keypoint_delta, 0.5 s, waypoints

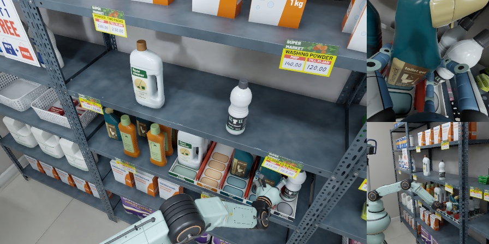R 389 954 638, 55 26 79, 82 0 -57, 73, tips 0 -80 144, 18 19 148, -20 19 150. Base. Camera 1071, 0 69 72, 100 0 0

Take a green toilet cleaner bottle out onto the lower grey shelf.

R493485492514504489489500506t500531505i495479493m504479496
